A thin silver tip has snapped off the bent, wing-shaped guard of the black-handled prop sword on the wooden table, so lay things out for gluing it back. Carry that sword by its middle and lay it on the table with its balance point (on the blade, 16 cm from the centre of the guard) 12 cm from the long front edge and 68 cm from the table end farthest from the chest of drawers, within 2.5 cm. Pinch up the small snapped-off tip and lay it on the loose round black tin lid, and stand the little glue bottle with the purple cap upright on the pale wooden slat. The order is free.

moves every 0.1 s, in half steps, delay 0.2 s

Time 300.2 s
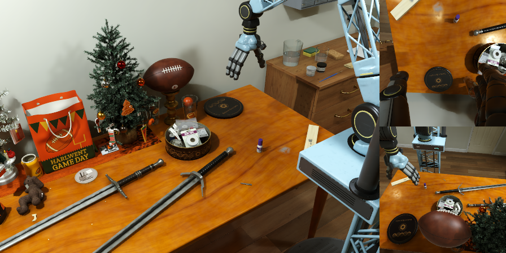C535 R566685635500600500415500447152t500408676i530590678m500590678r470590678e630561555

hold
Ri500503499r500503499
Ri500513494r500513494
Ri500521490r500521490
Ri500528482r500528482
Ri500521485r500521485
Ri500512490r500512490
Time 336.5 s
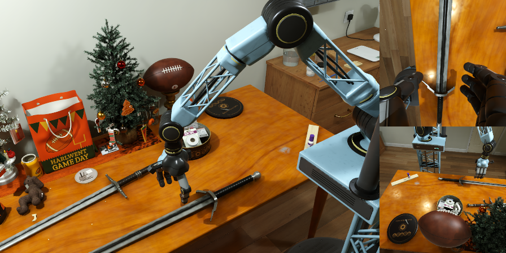C535 R485731483500600500448500585089t500443676i530555678m500555678r470555678e566579483

hold
hold
hold
hold
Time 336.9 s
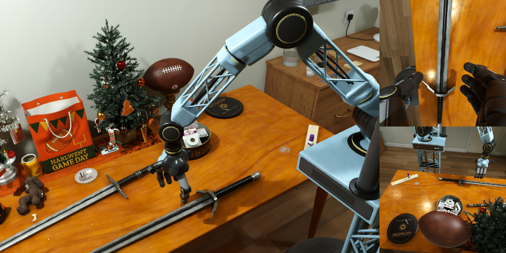C535 R485731483500600500448500585089t500443676i530555678m500555678r470555678e566579483

hold
hold
hold
hold
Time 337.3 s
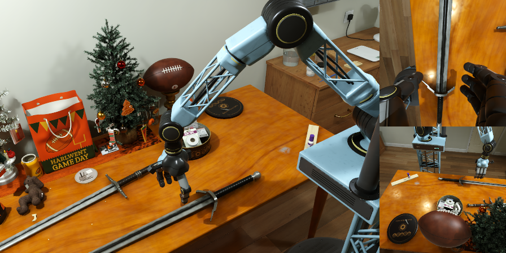C535 R485731483500600500448500585089t500443676i530555678m500555678r470555678e566579483

done
